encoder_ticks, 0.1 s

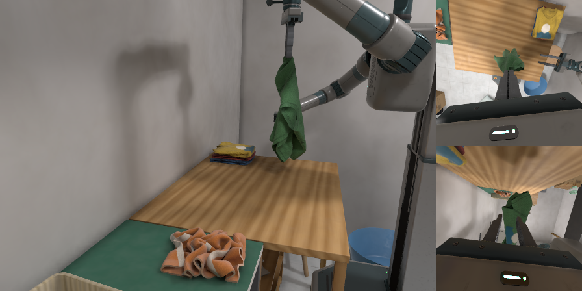R joints 34 64 -62 104 -27 50 -105, 471 -185 962, 0 98 -17, -100 1 0, 40. L joints 122 23 -87 111 -57 93 -72, 448 37 1293, 0 0 -100, 31 -95 0, 2. Torso joints 783. Base. Camera 318 1413 1254, 28 -93 -24, -96 -29 1
2431,2774,1338,3226,1744,2620,855,40,3435,2305,1058,3308,1398,3108,1227,2,783,0,0,2048

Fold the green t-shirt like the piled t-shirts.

2431,2774,1338,3227,1744,2619,855,40,3450,2307,1038,3306,1406,3095,1334,0,783,0,0,2048
